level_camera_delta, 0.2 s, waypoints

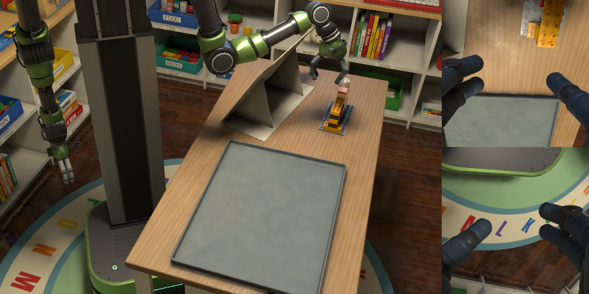R -577 1412 1450, 17 92 -35, 41 -39 -83, 45, tips 0 -32 145, 12 30 147, -12 30 147. L 375 980 1510, -4 100 2, 92 4 -39, 60, tips 0 39 145, 12 -38 146, -12 -38 146. Base. Camera 1989, 1 65 76, 100 -1 0

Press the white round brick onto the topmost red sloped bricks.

R500500500500500500501t500499500i500500500m500500500 L495499496500500501501t500500499i500500500m500500500
